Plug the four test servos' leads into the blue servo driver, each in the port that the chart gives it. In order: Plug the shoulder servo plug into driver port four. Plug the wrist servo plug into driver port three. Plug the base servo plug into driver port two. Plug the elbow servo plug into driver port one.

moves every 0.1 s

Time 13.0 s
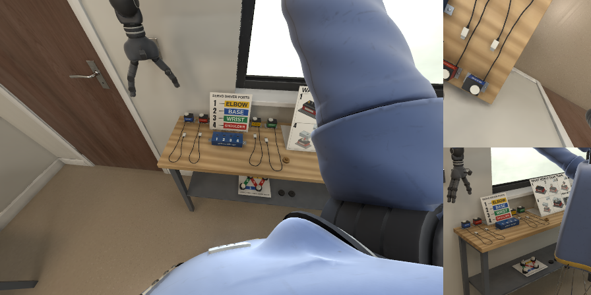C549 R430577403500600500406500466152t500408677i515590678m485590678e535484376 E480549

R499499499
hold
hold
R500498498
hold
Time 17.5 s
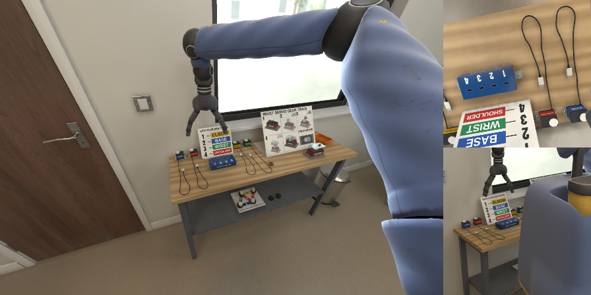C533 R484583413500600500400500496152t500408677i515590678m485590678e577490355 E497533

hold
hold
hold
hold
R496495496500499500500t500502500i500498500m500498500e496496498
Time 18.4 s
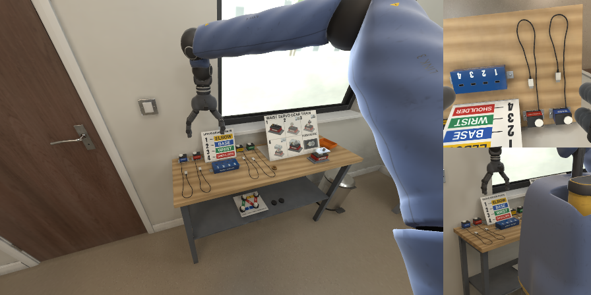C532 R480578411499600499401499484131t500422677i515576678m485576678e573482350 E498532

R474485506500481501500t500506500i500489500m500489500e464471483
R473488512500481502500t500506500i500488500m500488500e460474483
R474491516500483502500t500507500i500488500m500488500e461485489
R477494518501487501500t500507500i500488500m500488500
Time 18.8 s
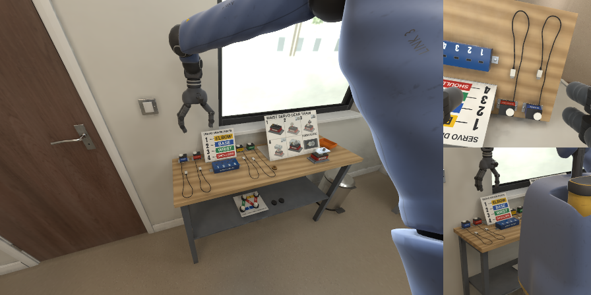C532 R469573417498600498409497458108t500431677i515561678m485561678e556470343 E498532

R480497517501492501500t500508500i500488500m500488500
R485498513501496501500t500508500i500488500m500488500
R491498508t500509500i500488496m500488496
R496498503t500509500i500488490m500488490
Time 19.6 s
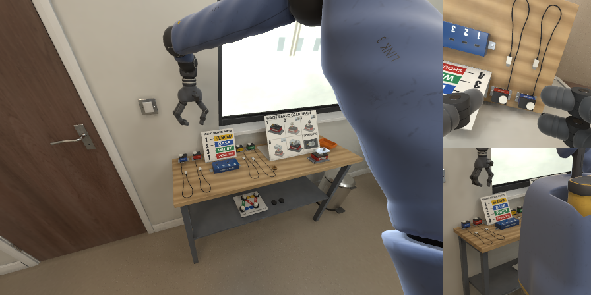C532 R464573423497600499412497453053t500455673i515530661m485530661e546472344 E498532

Rt500512484i500494499m500494499
R498499498t500512488i500495499m500495499
R498498498t500509494
R498498498t500507498
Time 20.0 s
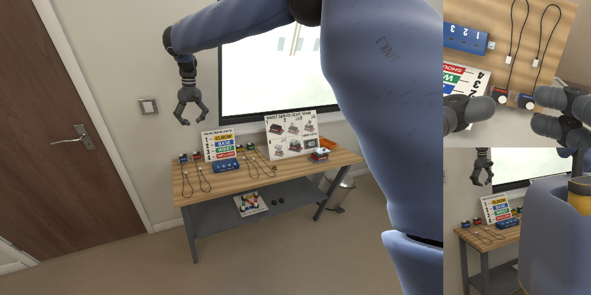C532 R464573423497600499412497453033t500469658i515524660m485524660e546472344 E498532

Rt500505500
Rt500502500
Rt500503500
R499500499
R499504499e496507501
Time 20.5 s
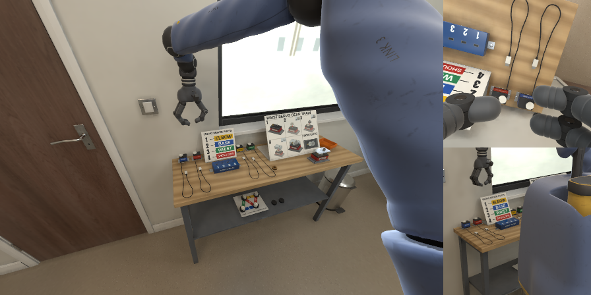C532 R464573423497600499412497453028t500474658i515524660m485524660e546472344 E498532

R499509499e496512501
R499513498e496518502
R499517498e497522502
R499523499e497526503
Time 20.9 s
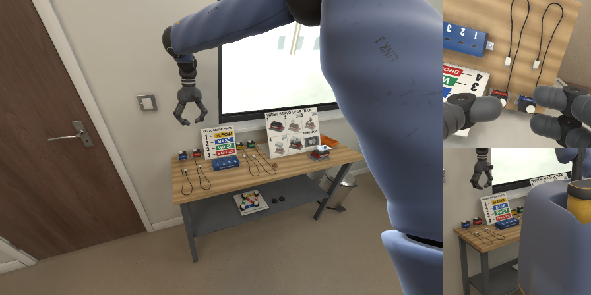C532 R464573423497600499412497453027t500474658i515524660m485524660e546472344 E498532

R499526499e498528504
R499525499e498527504
R499521499e498525503
R499519498e497523502
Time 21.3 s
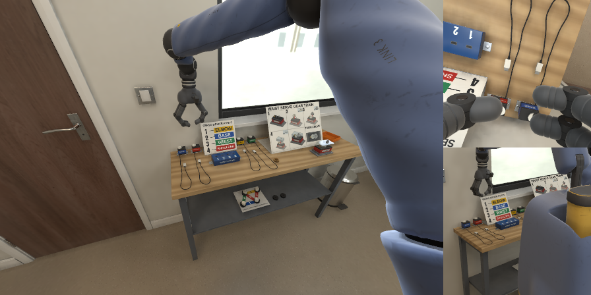C532 R464575423497600499412497453027t500474658i515524660m485524660e546473345 E498532

R499519498e497523502
R499518499e497523502
R499519499e497523502
R499520499e497524502
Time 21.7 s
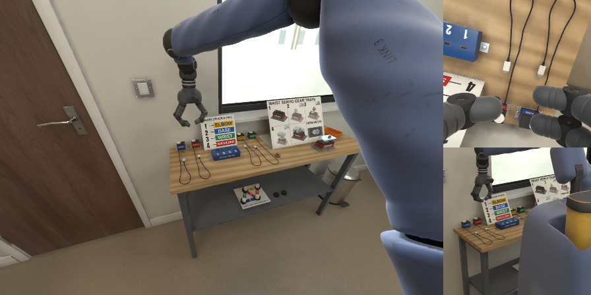C532 R463575423497600499412497453027t500474658i515524660m485524660e546473345 E498532

R499520499e497525502
R499520499e497524502
R500519498e497523502
R500519498e497523502
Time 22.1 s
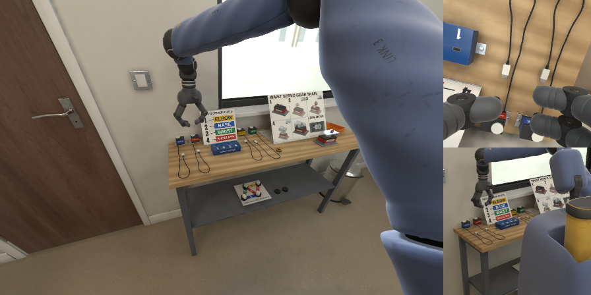C532 R464575423497600499412497453027t500474658i515524660m485524660e546473345 E498532

R499519499e497524502
R499520499e497524502
R499520499e497524502
R499519499e497524502
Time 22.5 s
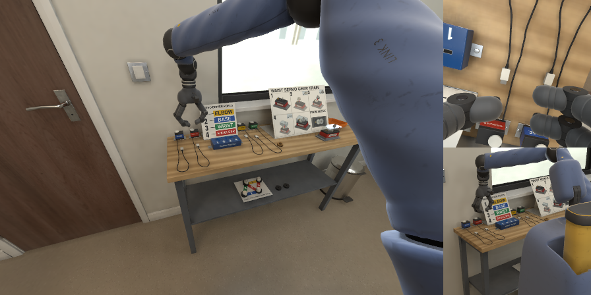C532 R464575423497600499412497453027t500474658i515524660m485524660e546472345 E498532

R499518499e497523502
R499515499e496521501
R499511499e496517500
R499505499e496511500
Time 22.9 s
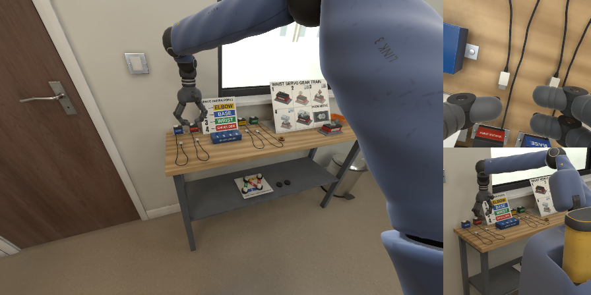C532 R464573423497600499412497453027t500474658i515524660m485524660e546472344 E498532

hold
hold
hold
hold
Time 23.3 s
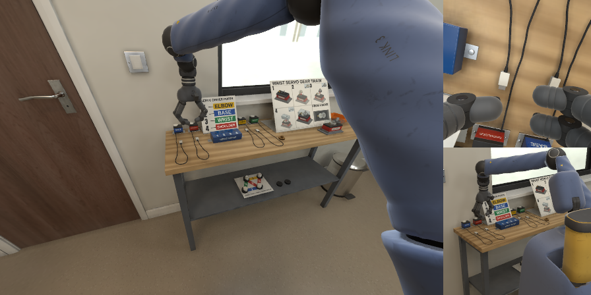C532 R464573423497600499412497453027t500474658i515524660m485524660e546472344 E498532

hold
R503501499498499500500
R507503500496496501500t500502499i500498499m500498499
R509510501492492502500t500503500i500497500m500497500
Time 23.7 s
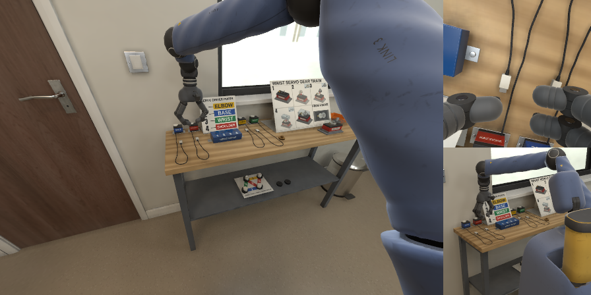C532 R465574423497600496413495451026t500475658i515524660m485524660e546472345 E498532

R510518502489490503500t500501500i500499500m500499500
R506525502490492503500t500502499i500498500m500498500
R504528501494495502500t500499500i500500501m500500501
R502528499497497501500t500502500i500498500m500498500
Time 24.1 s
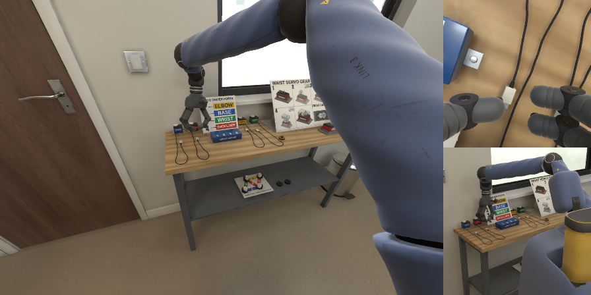C533 R468584423494598482420484443022t500477658i515522660m485522660e544480349 E498532

R501526499t500502501
R500522499t500501500
R499518499t500499500i500500501m500500501
R499511499t500501500i500498500m500498500
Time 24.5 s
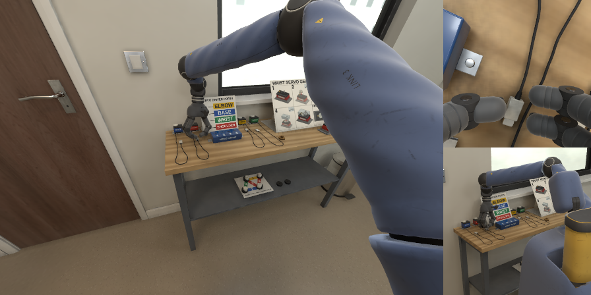C533 R469594423494598480420483442020t500478658i515520660m485520660e546486353 E498532

R499505499t500504499i500497499m500497499
R499502499t500501501i500499500m500499500
R499500499i500501500m500501500
hold
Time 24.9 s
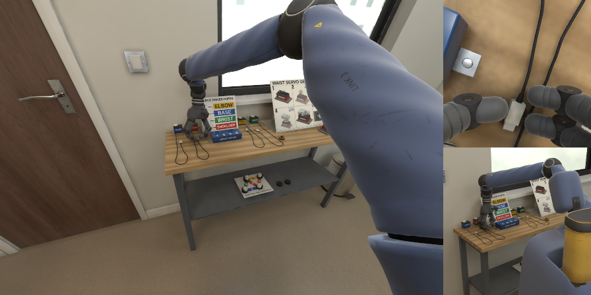C532 R469596424494598481420483442018t500479659i515519660m485519660e547487354 E498532

Rt500499500
hold
hold
R500498499
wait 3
R500500499
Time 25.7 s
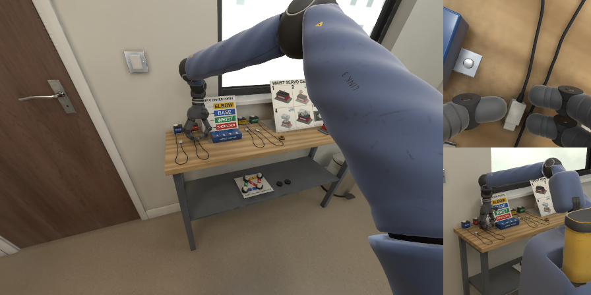C532 R469596424494598481420483442019t500478659i515520660m485520660e547486354 E498532

R499501499
R499501499
R499501499
Rt500505500i500496500m500496500
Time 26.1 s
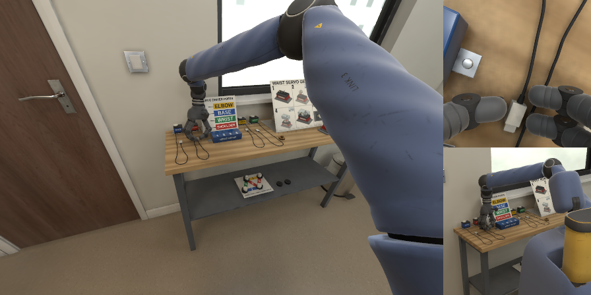C532 R469597424494598481420483442019t500479659i515520660m485520660e547487354 E498532

Rt500506500i500495500m500495500
Ri500495500m500495500
Rt500504500i500495500m500495500
Rt500498500i500495500m500500501
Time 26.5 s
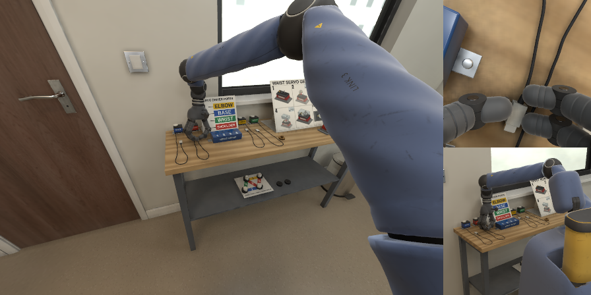C532 R469597424493598481420483442008t500484659i515514660m485516661e547487354 E498532

Ri500495500m500500499
Ri500495500
Rt500501499i500499500m500499499
Rt500503499m500498500
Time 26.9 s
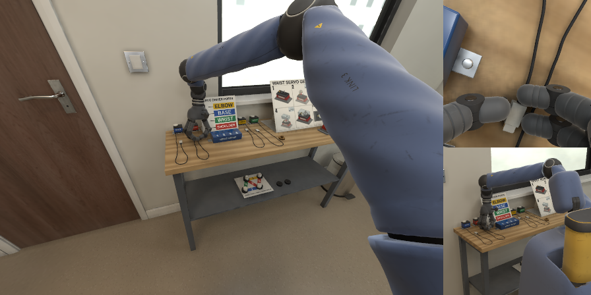C532 R469597424494598481420483442007t500482658i515509660m485515660e547487354 E498532

Rt500505498i500499499m500496499
hold
Rm500496498
R499499500t500505498i500498499m500495498
R498498503
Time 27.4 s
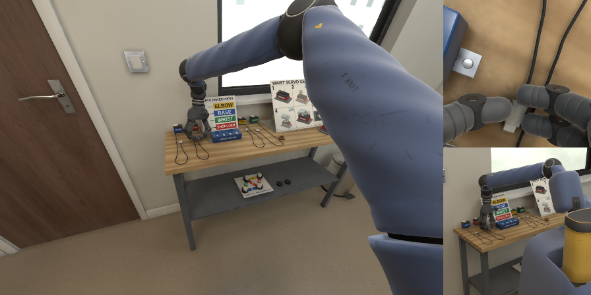C532 R469597424493598481420483442005t500484659i515508659m485515660e547487354 E498532

R498498507m500494498
R501498512
R504498515501500500500
R505499511
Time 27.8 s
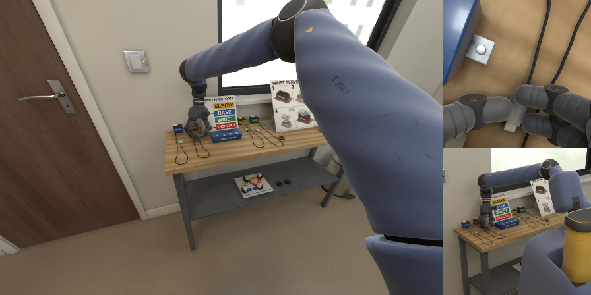C533 R469597429493598481420483442005t500484659i515507658m485516661e544488355 E498532

R503500505t500504498i500499500m500495498
R501500502t500501499i500499500m500498499
Rt500499500i500501500m500501500
Rt500497500i500503500m500502500
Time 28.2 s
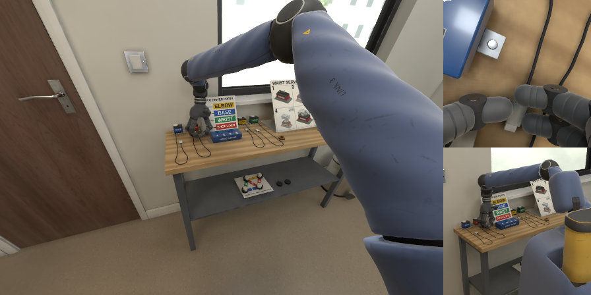C532 R470597431493598481420483442005t500484659i515507658m485516661e543489355 E498532

Rt500496500i500505500m500504500
Rt500495500i500505500m500505500
Ri500510501
Rm500501500
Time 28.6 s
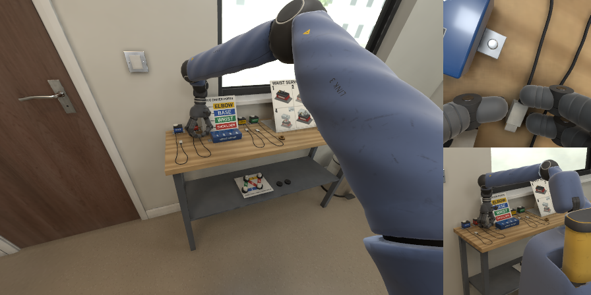C533 R470597431493598481420484442015t500479659i515513659m485521661e543489355 E498532

Ri500506501m500500499
Ri500503501
hold
hold
hold
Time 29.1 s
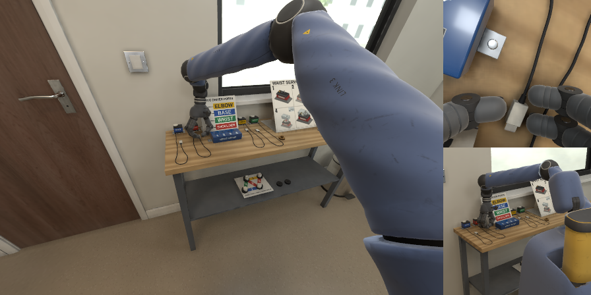C532 R470597431493598481420484442019t500478659i515519660m485520660e543489355 E498532

R500499497504504498500e506497499
R499498496509509497500
R499497496511510497500
R499498496511509497500
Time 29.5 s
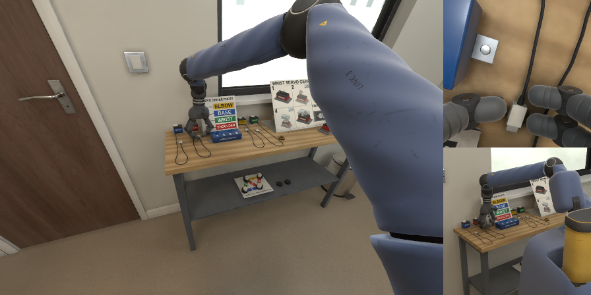C532 R470597430496600494413494450019t500478659i515520660m485520660e549486354 E498532

R499500497510506501500
R499501498509502505500
R501502499507500505500
R500502499505500504500
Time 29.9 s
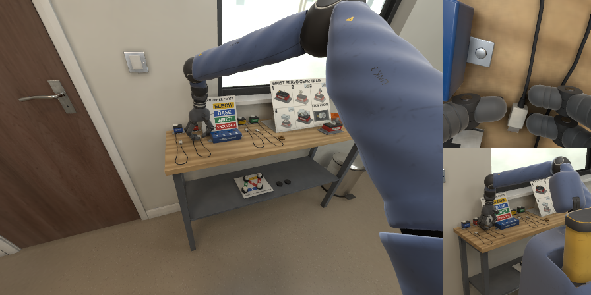C532 R470598430491599507412496453019t500478659i515519660m485520660e560485354 E498532

R498501499503500503500
hold
hold
R499499499i500501501
Rt500505500i500497501m500496500
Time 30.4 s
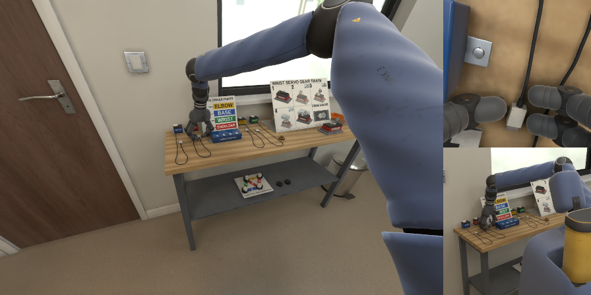C532 R470598430489599508412495453019t500478659i515519660m485520660e564486354 E498532

R500498499i500496500m500495500
Rt500505500i500495500
Rt500504500i500495500m500495500
R499499499i500495500m500495500
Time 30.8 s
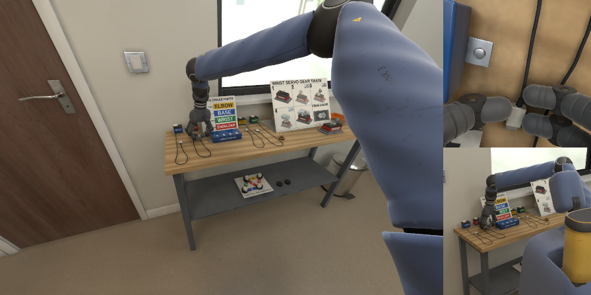C532 R470598430489599508412494453008t500484659i515514660m485515660e564486354 E498532

Rt500498500i500495500m500501500
Ri500494499m500501499
Ri500494499
Ri500495500
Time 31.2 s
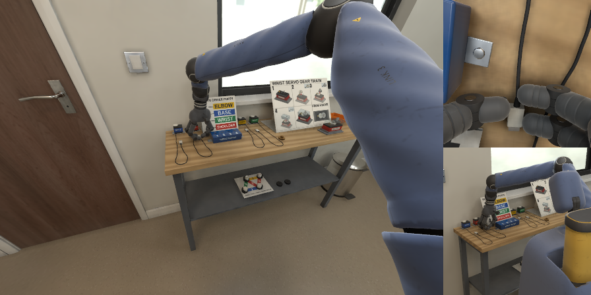C532 R470598430489599508412495453008t500481659i515509660m485516660e564486354 E498532

Ri500495500
Ri500495500
Rt500503499i500499499m500499500
Rt500505498i500498498m500497499
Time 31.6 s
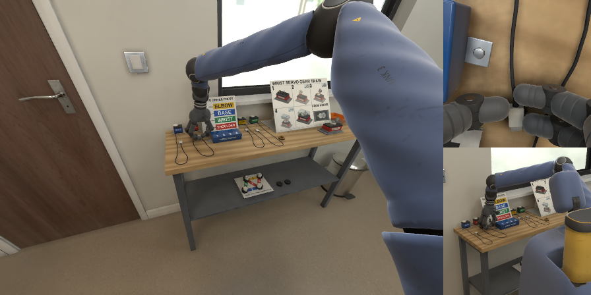C532 R470598430489599508412495453007t500482659i515506660m485516660e564486354 E498532

hold
hold
hold
R499497499i500498499
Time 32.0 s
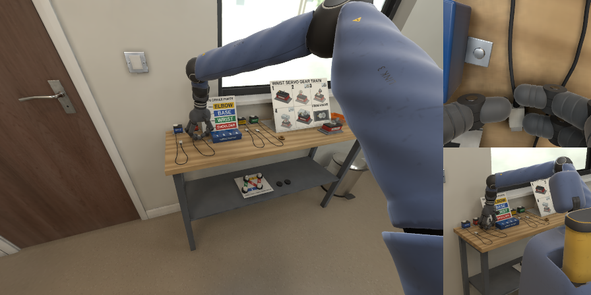C532 R470598430489599508412494453006t500483659i515506660m485516660e564486354 E498532

R499494499
R499491499
R499489499
R500488499
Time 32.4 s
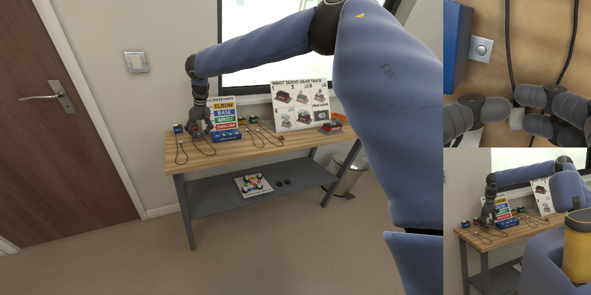C532 R470594430489599508412494453006t500483659i515507660m485516660e564484353 E498532

R500487499
R499487500
R499489500
R499494499
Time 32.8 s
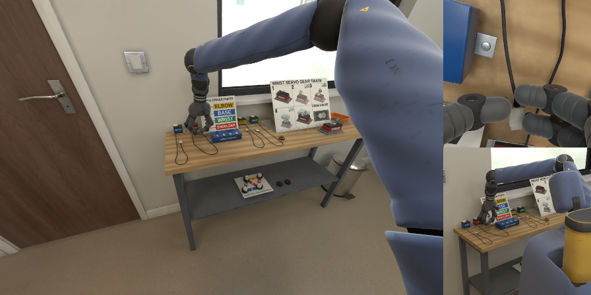C532 R470590430489599509412495453006t500483659i515507660m485516660e564482352 E498532

hold
hold
R499494498e497497498
R499486498
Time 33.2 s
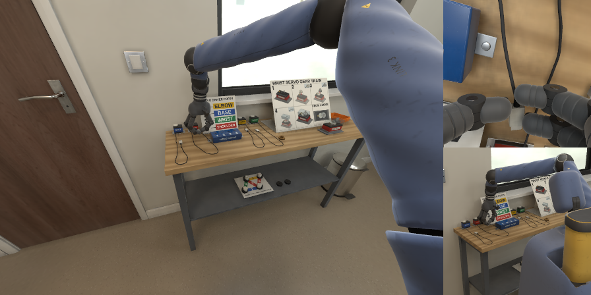C533 R470588430489599508412494453006t500483659i515507660m485516660e563481351 E498532

R501474497
R503463497501499500500
R507452498503495500500
R510446498506489499500e506470477
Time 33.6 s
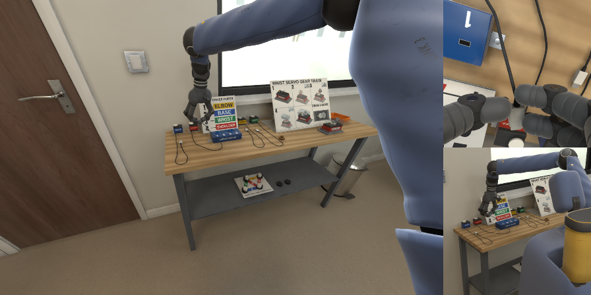C533 R473571429489599511415496448006t500483659i515507660m485516660e565474345 E498532

R513447499510483498500e511467473
R516452500514478496500e517469472
R517460501517473495500t500504498i500497498m500497499e522472471
R516466501519471493500t500505498i500496498m500496499
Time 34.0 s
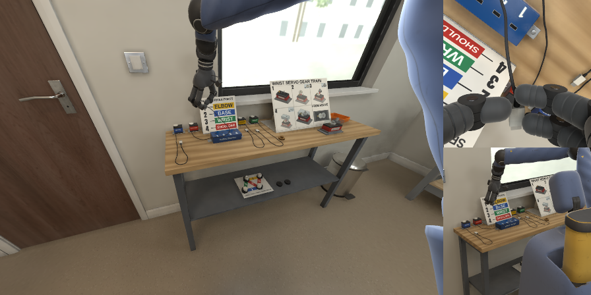C532 R480552430487595529439515422005t500483659i515507660m485516660e572459332 E498532

R517471502520470491500
R517474502520469489500t500506497i500495497m500495498
R519479503521470487500t500507497m500494497e529489480
R519482503522471485500i500494497e534497486
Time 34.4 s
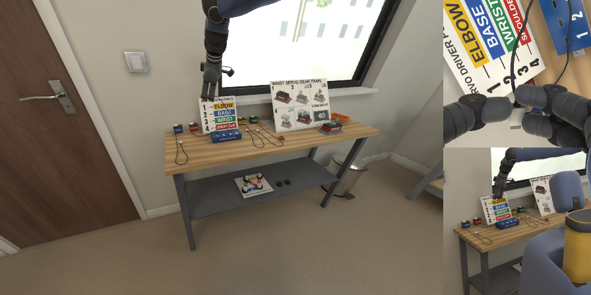C532 R488542433485585551485549414005t500484659i515507660m485516660e583450321 E498532

R520485503522472482500e536504492
R519487503523472480500t500507496m500494497
R519492503523474478500e531505493
R519495502523475477500e536516503
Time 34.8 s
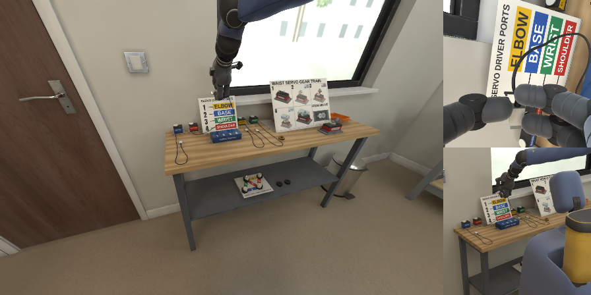C532 R497537435484569571536571439004t500484659i515507661m485516660e597451316 E498532

R519500504523477474500e533518505
R519504504524479473500e525513502
R516506502524481471500e524517506
R516508502524483470500e523519509
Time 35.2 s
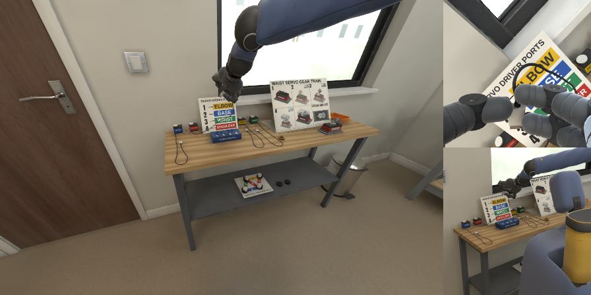C532 R505538437484548586578559482004t500484659i515507661m485516660e609457317 E498532

R515513503523485469500e522525514
R515517502523488468500e519526516
R515523502521491471500e521534521
R514527501518493474500e529547526
